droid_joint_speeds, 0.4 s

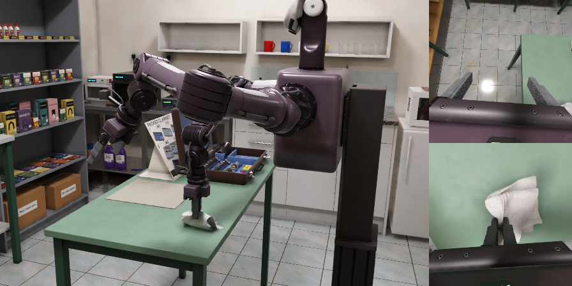R joints 89 14 -117 94 -64 -3 -8, 423 -33 49, 0 -1 -100, -4 -100 1, 8. L joints 125 70 -112 116 -70 -9 -45, 550 309 335, 57 0 -82, 0 -100 0, 104. Torso joints 798. Base. Camera -143 1285 650, 35 -91 -23, -93 -36 2

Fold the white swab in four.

[0.38, 0.46, 0.11, 0.49, -0.18, 0.18, 0.00, 0.94, -0.02, 0.00, 0.00, 0.00, 0.02, -0.01, -0.01, 0.05, 0.006, 0.000, 0.000, 0.000]
